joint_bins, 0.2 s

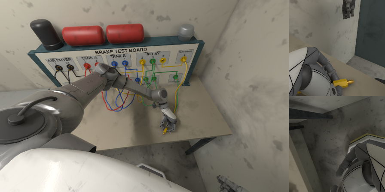R joints -45 52 2 128 -103 47 -70, 262 -263 100, 44 87 -24, 1 -27 -96, 9, tips 17 33 122, 18 69 124, 7 47 80, -11 44 71. L joints 61 31 -101 73 -43 51 115, 423 3 7, -53 5 -85, 10 99 0, 0, tips 18 -39 121, 20 -64 123, 7 -47 76, -11 -43 68. Torso joints 826. Base. Head 22 52. Camera 123 26 698, 57 23 -78, 37 -93 0

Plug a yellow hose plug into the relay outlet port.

128 128 128 128 128 128 128 23 128 128 128 128 128 128 128 128 128 128 128 128 132 131 128 135 128 127 132 0 128 128 128 128 128 128 128 128 127 128 128 127 128 128 128 128 128 128
